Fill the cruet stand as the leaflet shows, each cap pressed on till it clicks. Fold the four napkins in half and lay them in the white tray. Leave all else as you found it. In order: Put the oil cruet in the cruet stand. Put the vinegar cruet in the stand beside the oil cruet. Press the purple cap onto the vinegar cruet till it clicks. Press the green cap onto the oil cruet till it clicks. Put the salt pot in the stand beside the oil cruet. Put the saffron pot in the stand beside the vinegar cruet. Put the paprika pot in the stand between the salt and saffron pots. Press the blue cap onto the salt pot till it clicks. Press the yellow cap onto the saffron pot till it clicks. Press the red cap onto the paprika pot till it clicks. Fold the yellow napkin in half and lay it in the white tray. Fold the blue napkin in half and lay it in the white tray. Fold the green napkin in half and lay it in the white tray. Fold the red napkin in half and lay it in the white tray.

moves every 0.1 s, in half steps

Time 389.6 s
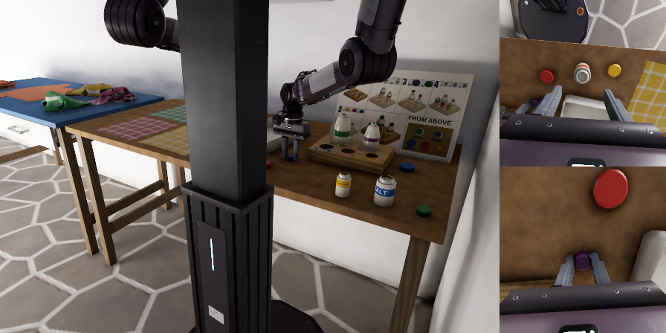C524 R532605502500600500416500554027e559517423 L485572497500600500416500555070e445498421

R502482497
R505460496
R511440495
R520428492
R541434490
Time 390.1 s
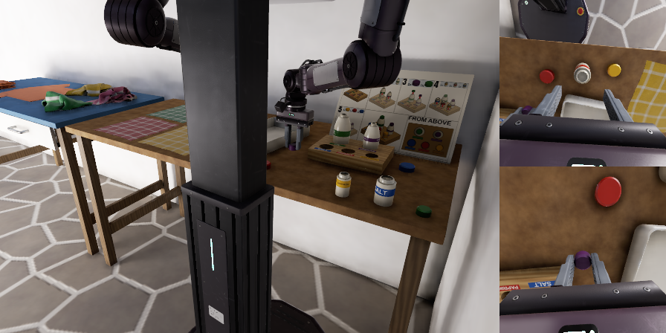C524 R535593502499600500416499554027e560519417 L485572497500600500416500555070e445498421

R561450486
R571462486
R578468486
R578468486
R578468486501502498500
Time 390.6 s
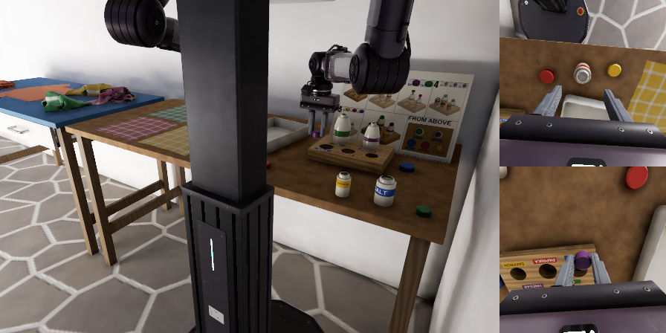C524 R554582498499600500416499554027e561520409 L485572497500600500416500555070e445498421

R576468485
R577470487
R577472495
R578474503
R577478515
